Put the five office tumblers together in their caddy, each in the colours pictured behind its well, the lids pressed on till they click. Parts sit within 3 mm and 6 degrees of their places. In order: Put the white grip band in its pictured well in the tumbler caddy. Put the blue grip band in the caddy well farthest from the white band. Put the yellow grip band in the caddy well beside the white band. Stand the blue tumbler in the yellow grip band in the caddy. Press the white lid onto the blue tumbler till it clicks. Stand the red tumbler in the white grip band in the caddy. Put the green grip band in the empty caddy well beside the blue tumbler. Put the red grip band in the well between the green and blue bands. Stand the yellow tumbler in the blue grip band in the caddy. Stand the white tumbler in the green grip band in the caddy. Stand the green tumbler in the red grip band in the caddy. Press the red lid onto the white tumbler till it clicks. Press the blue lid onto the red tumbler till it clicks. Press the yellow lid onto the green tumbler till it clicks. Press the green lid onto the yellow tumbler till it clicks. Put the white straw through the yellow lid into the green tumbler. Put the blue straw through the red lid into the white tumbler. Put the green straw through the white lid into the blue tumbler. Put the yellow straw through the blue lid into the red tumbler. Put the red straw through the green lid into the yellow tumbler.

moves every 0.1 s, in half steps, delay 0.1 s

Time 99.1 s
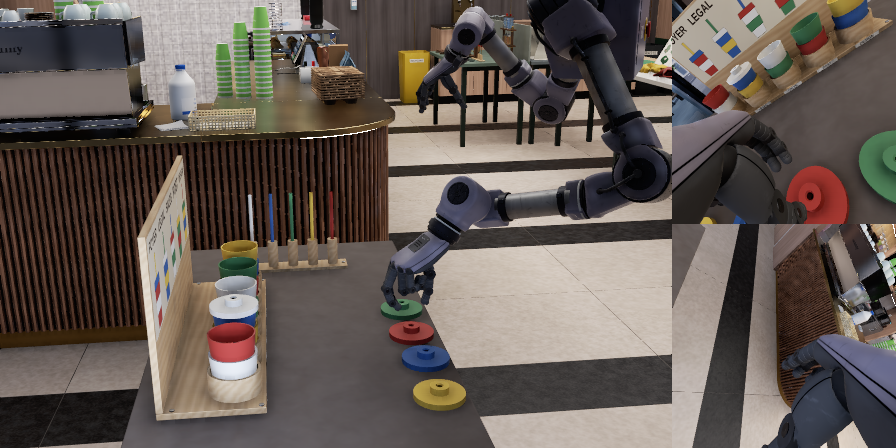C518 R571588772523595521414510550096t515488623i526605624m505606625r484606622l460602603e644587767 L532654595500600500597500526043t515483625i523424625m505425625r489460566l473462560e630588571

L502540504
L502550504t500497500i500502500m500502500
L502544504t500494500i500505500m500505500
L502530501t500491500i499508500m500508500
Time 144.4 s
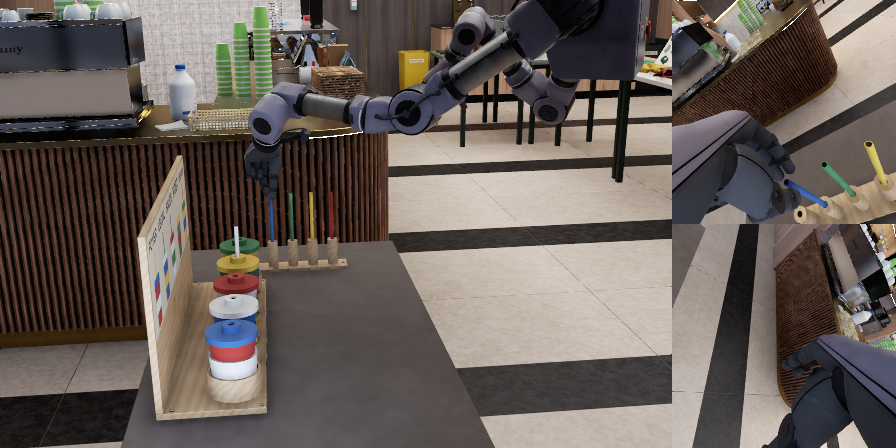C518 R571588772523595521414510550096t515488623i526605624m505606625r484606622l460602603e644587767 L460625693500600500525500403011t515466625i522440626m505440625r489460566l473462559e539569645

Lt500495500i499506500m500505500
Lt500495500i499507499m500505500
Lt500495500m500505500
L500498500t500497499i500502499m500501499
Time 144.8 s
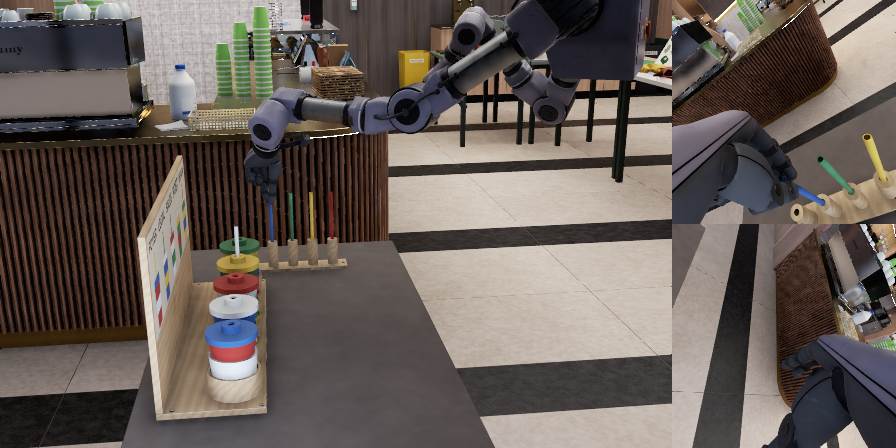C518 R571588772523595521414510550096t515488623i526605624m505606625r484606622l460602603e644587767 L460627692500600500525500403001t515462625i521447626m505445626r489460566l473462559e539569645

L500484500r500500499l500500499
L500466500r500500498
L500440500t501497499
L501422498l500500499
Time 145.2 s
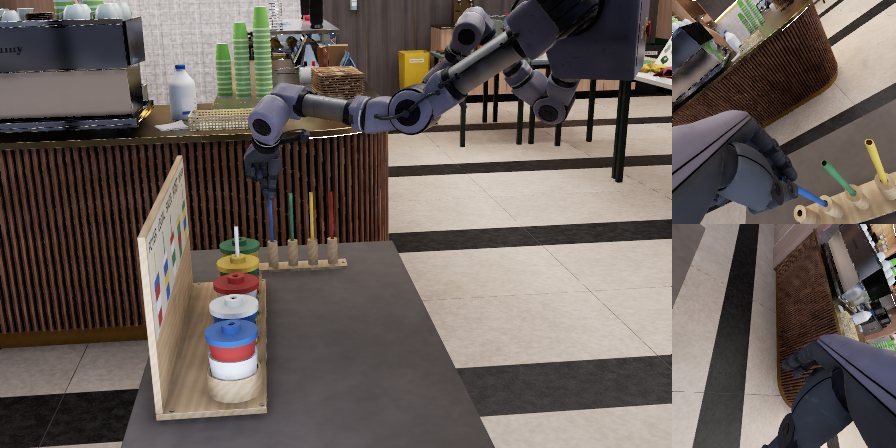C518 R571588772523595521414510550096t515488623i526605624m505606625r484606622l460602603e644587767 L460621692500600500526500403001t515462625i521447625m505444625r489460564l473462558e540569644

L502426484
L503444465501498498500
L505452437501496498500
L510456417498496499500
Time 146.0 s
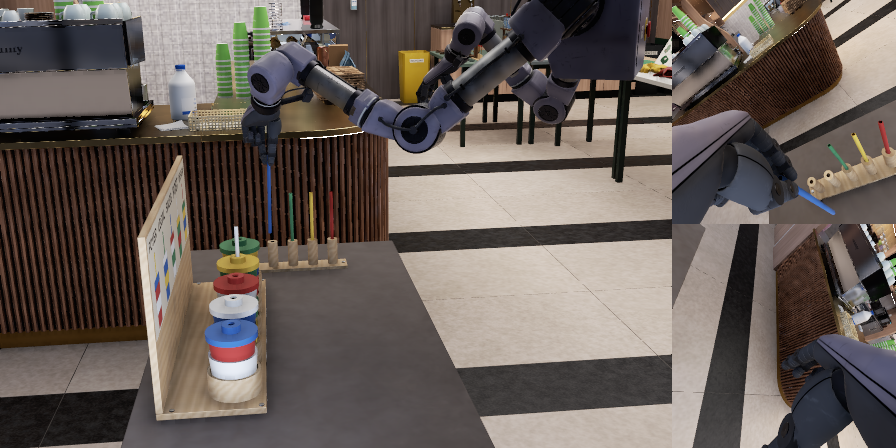C518 R571588772523595520414510550096t515488623i526605624m505606625r484606622l460602603e644587767 L462597667499600500531501405001t515461625i521447625m505445625r489460564l473462558e540577623

L493470399498496499500
L488476396501494498500
L484482395501494498500
L482488398500496500500
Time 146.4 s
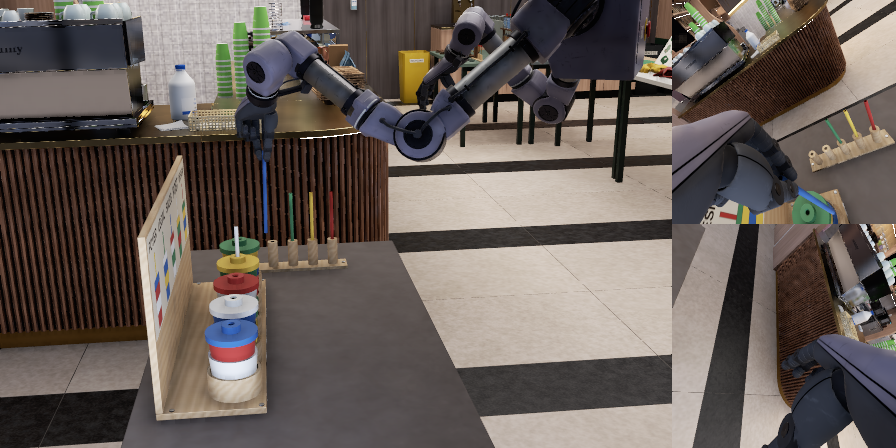C518 R571588772523595520414510550096t515488623i526605624m505606625r484606622l460602603e644587767 L461591644500600500534500406001t515461625i521447625m505445625r489460564l473462558e538575603

L477492398500494500500
L475496397500494500500
L474502395500494500500
L474508395500494500500
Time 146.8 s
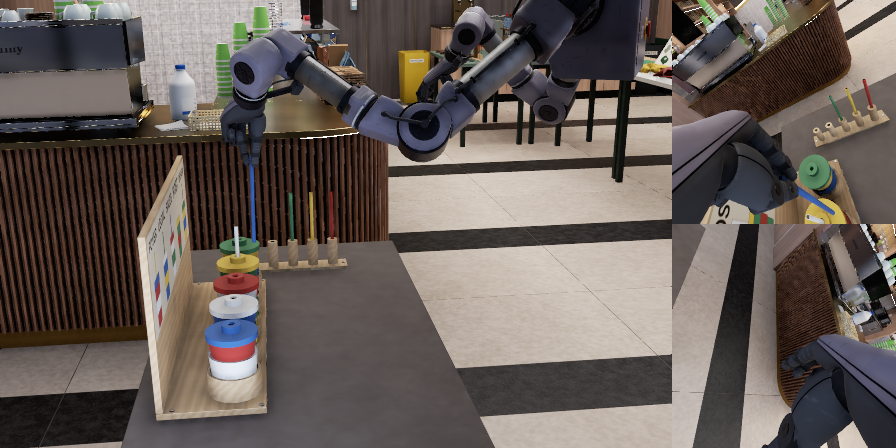C518 R571588772523595520414510550096t515488623i526605624m505606625r484606622l460602603e644587767 L456589621500600500538500407001t515461625i521447625m505445625r489460564l473462558e537568586

L475512401
L476512409500496500500
L483510431
L490510456499496502500
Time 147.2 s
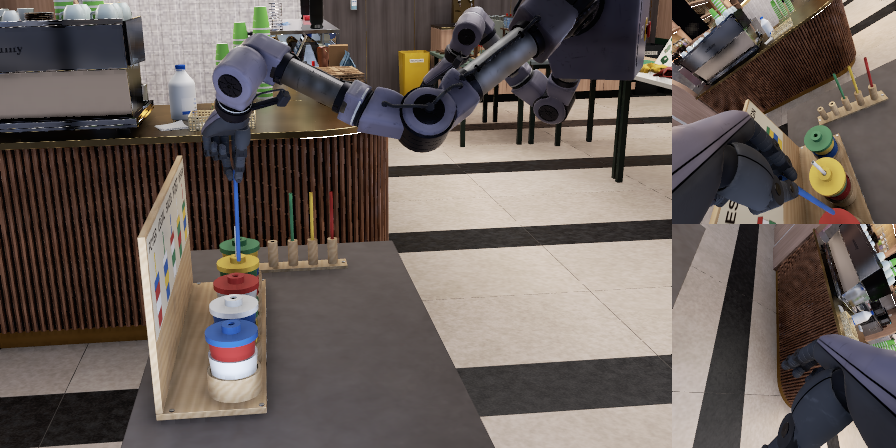C518 R571588772523595520414510550096t515488623i526605624m505606625r484606622l460602603e644587767 L451592600500600501541500409001t515461625i521447625m505445625r489460564l473462558e536561578

L496506482
L499502494
hold
hold
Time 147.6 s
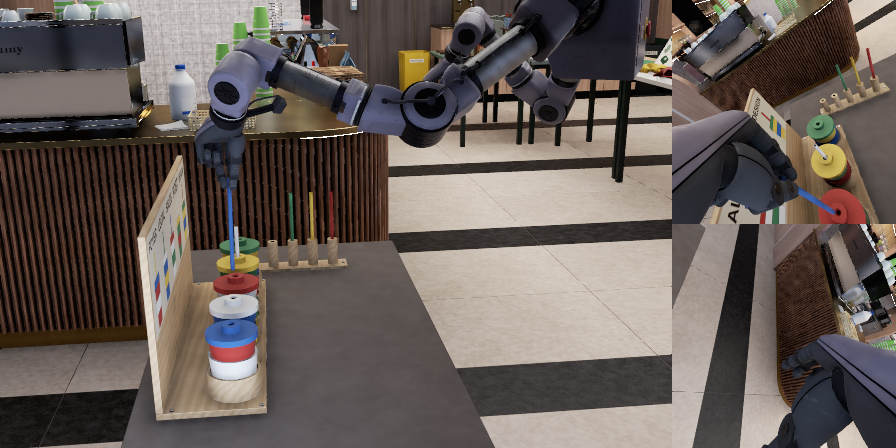C518 R571588772523595521414510550096t515488623i526605624m505606625r484606622l460602603e644587767 L450592596500600500542500409001t515461625i521447625m505445625r489460564l473462558e536561577

L506506502
L509512504
L508514503
L502514501
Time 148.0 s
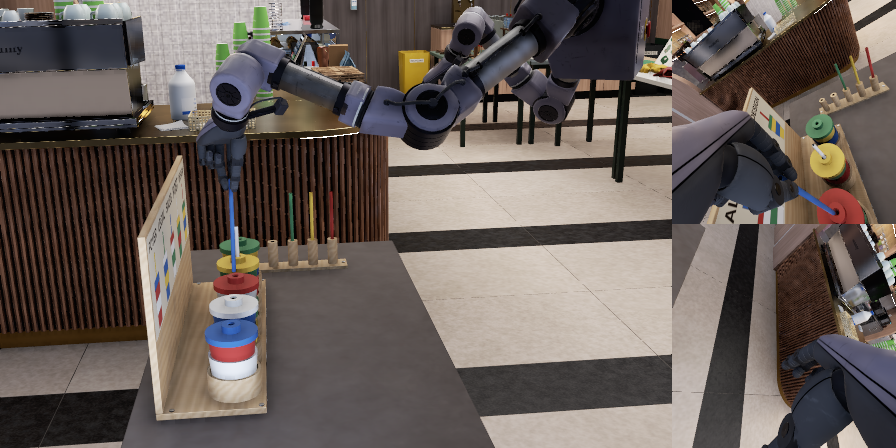C518 R571588772523595521414510550096t515488623i526605624m505606625r484606622l460602603e644587767 L451594597500600500542500409001t515461625i521447625m505445625r489460564l473462558e538562576

L500514500
L500516500t499498499
hold
L500504500
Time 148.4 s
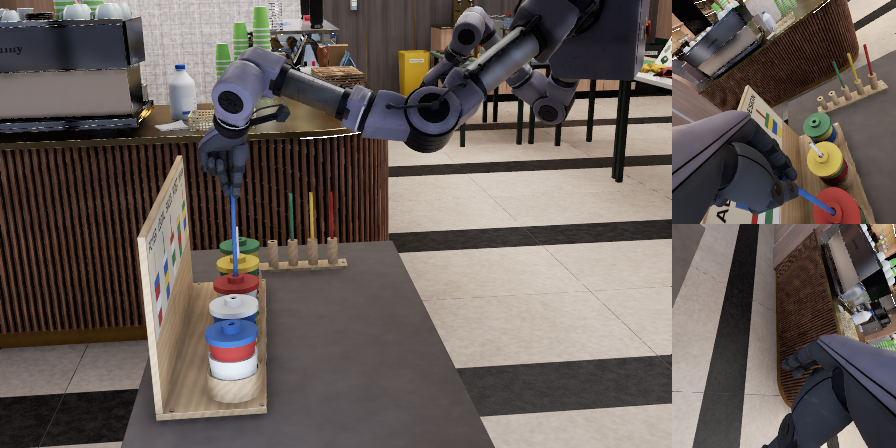C518 R571588772523595521414510550096t515488623i526605624m505606625r484606622l460602603e644587767 L451597597500600500542500409001t515462624i521447625m505445625r489460564l473462558e538563577

L500500500
hold
L500502500
L500512500
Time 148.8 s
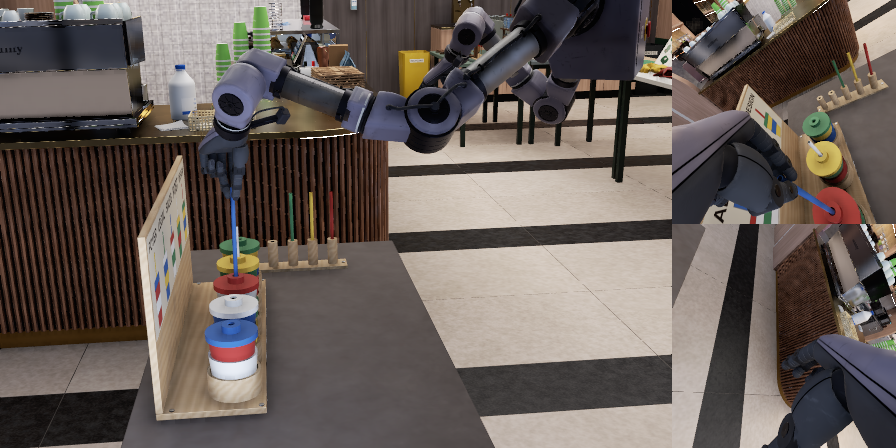C518 R571588772523595521414510550096t515488623i526605624m505606625r484606622l460602603e644587767 L451598597499600500542500409001t514462624i521447625m505445625r489460564l473462558e538563577

L500528500
L498550499
L497568498
L497574500
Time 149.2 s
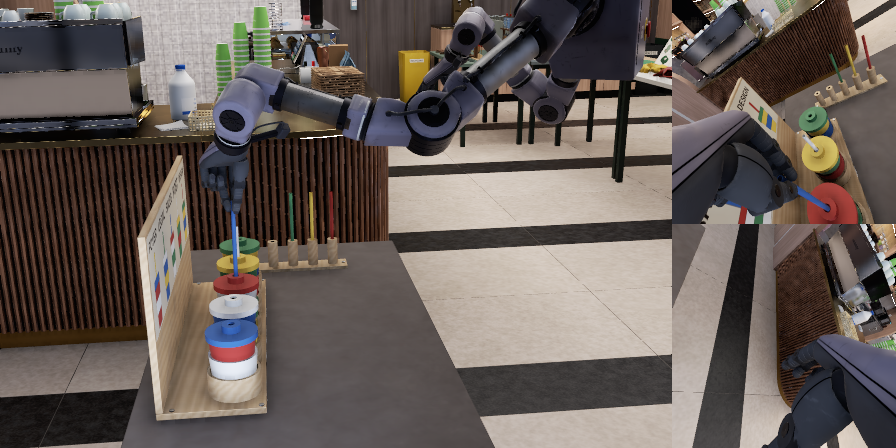C518 R571588772523595521414510550096t515488623i526605624m505606625r484606622l460602603e644587767 L451608597500600500542500409001t514462624i521447625m505445625r489460564l473462558e538565579

L497574500
L497564500
L498548499t501498500i500501500m500501500
L498534499t500499500
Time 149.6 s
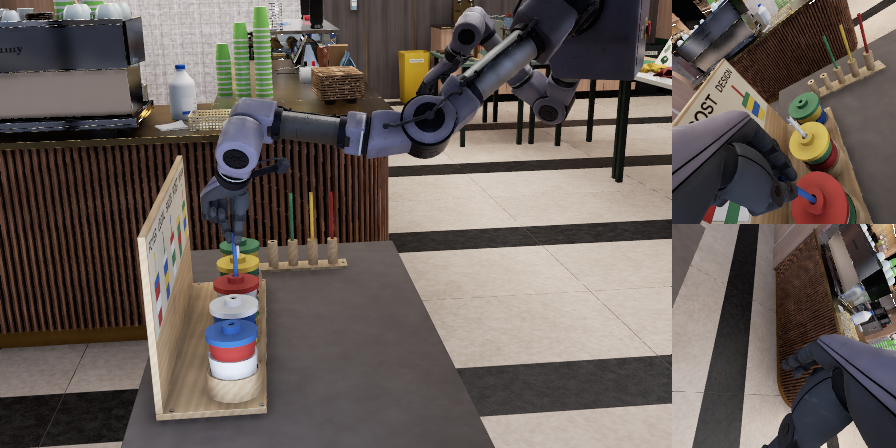C518 R571588772523595521414510550096t515488623i526605624m505606625r484606622l460602603e644587767 L450622597500600500542500409001t514462624i521447625m505444625r489460564l473462558e537567584

L498524499t500501500i500499500m500499500
L500512500
Lt500501500i500498500m500499500
Lt500501500m500498500
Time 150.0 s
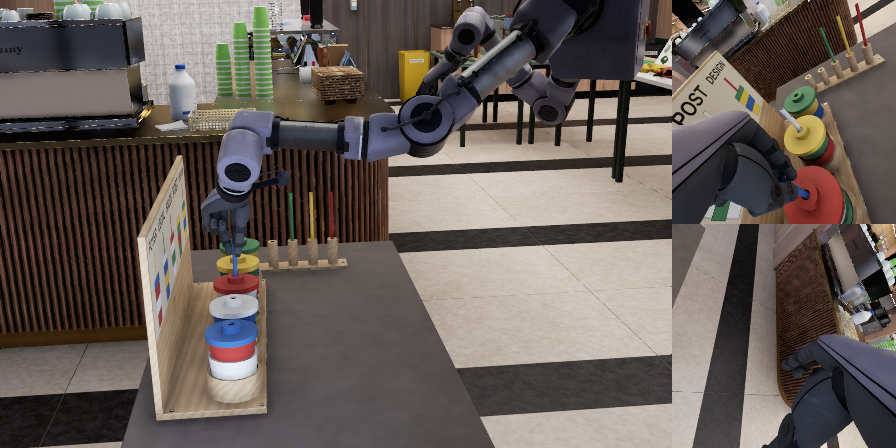C518 R571588772523595521414510550096t515488623i526605624m505606625r484606622l460602603e644587767 L450625597500600500542500409003t514463625i521446625m505443625r489460564l473462558e537567585

Lt500503500i500497500m500497500
Lt500507500i501492500m500493500r500500501l500500501
Lt500508500i501490500m500492500
Lm500495500r500500502l500500501
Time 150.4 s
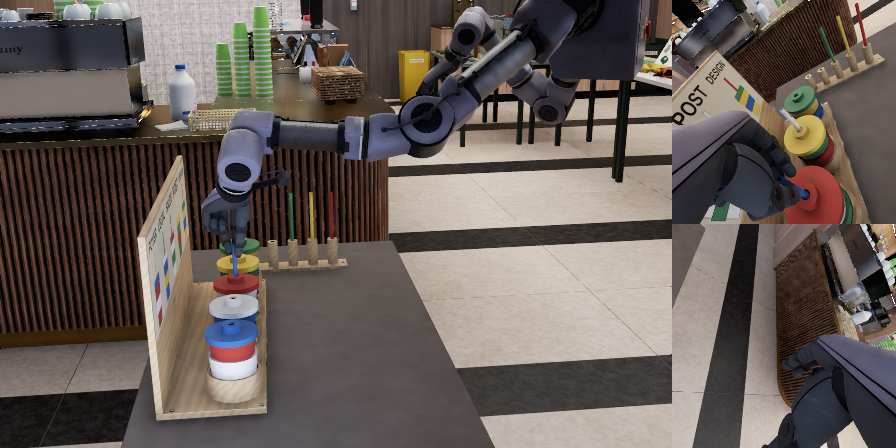C518 R571588772523595521414510550096t515488623i526605624m505606625r484606622l460602603e644587767 L450625597500600500542500409016t514469625i522439625m505437625r489460565l473463558e537567585

Lt501503500l500500501
L500498500
L500484500
L500470503t500498500i500502500m500501500
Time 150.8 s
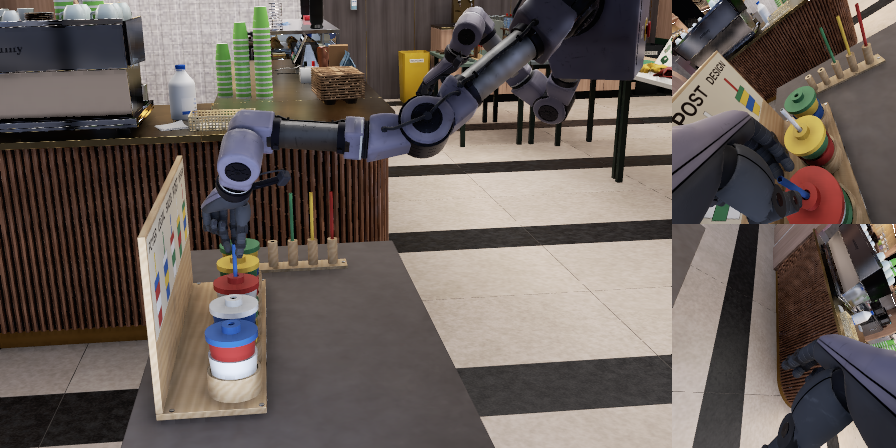C518 R571588772523595521414510550096t515488623i526605624m505606625r484606622l460602603e644587767 L450623597499600500542500409022t515472625i522435625m505435625r489460566l473463559e537567585

L502464514t500496500
L507464532501502498500r500500499l500500499
L513472561501504498500t500499500m500501500r500500501l500500501
L517478586500506500500t500501500r500500501l500500501
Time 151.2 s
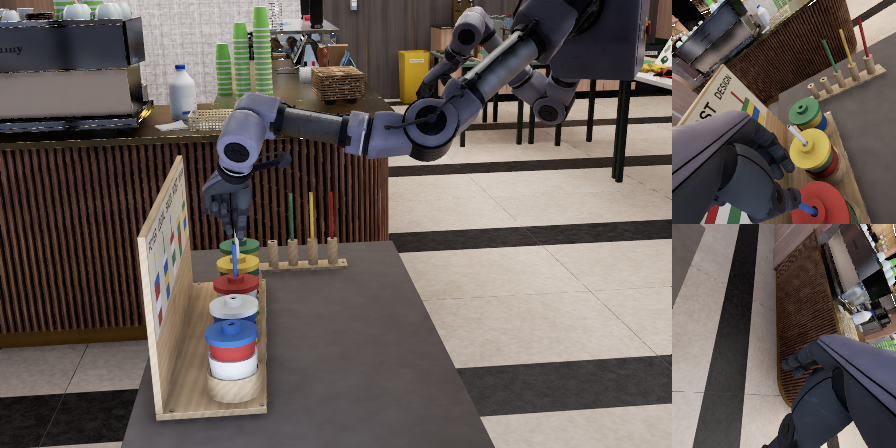C518 R571588772523595521414510550096t515488623i526605624m505606625r484606622l460602603e644587767 L451616604500600500541500409017t515468625i522437625m505436625r489460566l473463559e539570584

L522484599500506500500
L523486602500504500500
L522490599500504500500r500500499
L523494602501506498500
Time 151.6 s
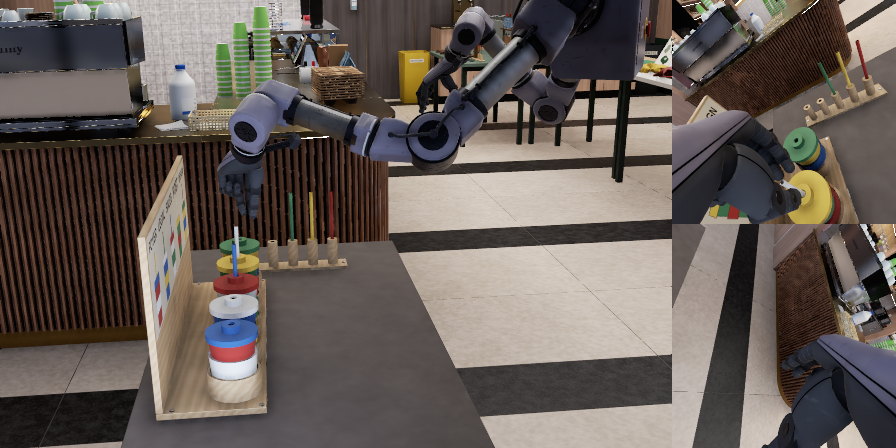C518 R571588772523595521414511550096t515488623i526605624m505606625r484606622l460602603e644587767 L457613626499600500537500407018t515469625i522437625m505437625r489460566l473462560e542577594

L521498601501506498500
L522498604500506500500
L523502602500506500500
L523504602500506500500
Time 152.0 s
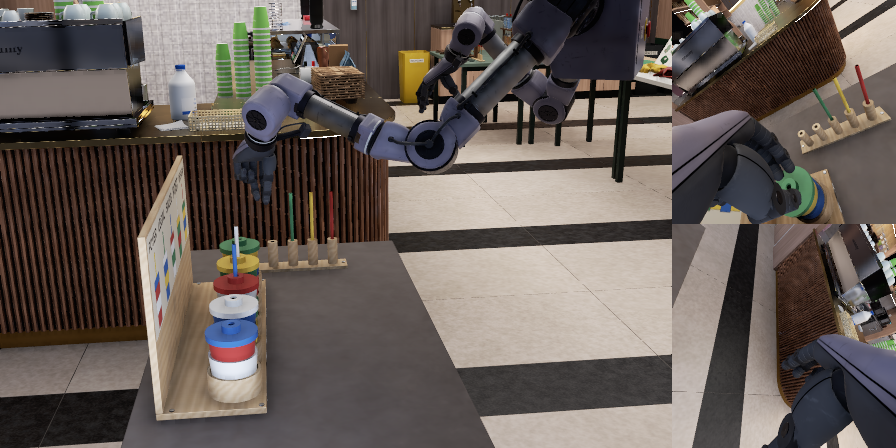C518 R571588772523595521414510550096t515488623i526605624m505606625r484606622l460602603e644587767 L461613649500600500533500406018t515469625i522437625m505437625r489460566l473462560e544582610

L523502602500506500500
L523502602500506500500
L524502601500504500500
L522500599500504500500
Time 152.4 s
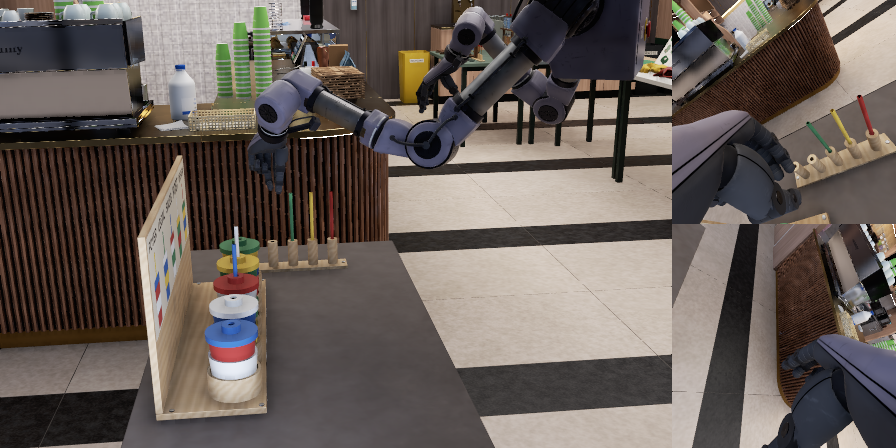C518 R571588772523595521414510550096t515488623i526605624m505606625r484606622l460602603e644587767 L467613671500600500529500404018t515469625i522437625m505437625r489460566l473462560e547583628

L524498601500506500500
L523498592500506500500
L518498572
L511500543500502500500
